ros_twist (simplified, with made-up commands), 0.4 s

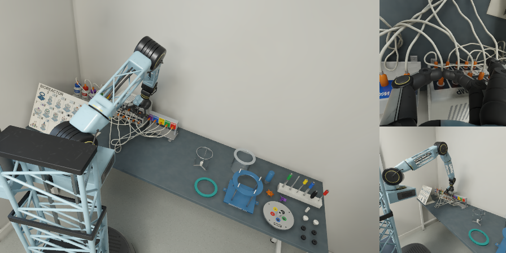R 771 -43 929, 4 25 -97, 14 96 25, 0, tips 0 -13 159, 30 106 171, 0 8 161, -30 108 171. Base. Camera -588 -433 2015, 78 1 -62, 15 -97 17

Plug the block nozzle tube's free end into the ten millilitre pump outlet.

twist: {linear: {x: -0.003, y: 0.002, z: 0.001}, angular: {x: 0.00, y: 0.00, z: 0.00}}
gripper: {position: 0.017}
thumb: {thumb_x: 0.000, thumb_y: -0.014, thumb_z: 0.004}
index: {index_x: 0.000, index_y: 0.024, index_z: -0.019}
middle: {middle_x: 0.000, middle_y: 0.022, middle_z: 0.008}
ring: {ring_x: 0.000, ring_y: 0.016, ring_z: -0.014}
cmd_vel: {linear: {x: 0.000, y: 0.000}, angular: {z: 0.001}}
